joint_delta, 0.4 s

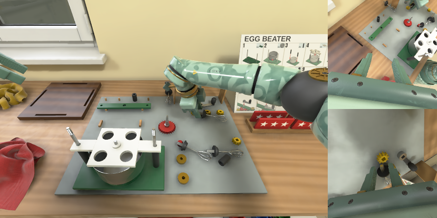R joints 103 9 -102 65 -144 116 127, 626 -132 880, 16 -42 -89, 92 -26 28, 30. L joints 97 70 -58 89 146 -107 -3, 541 366 1089, 30 -53 -79, -87 -48 0, 50. Torso joints 240. Base. Head 0 42. Camera 193 0 1280, 74 0 -67, 0 -100 0

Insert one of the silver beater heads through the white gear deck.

R513500469503540468522500 L502500500500501498502500 T499 B500500500
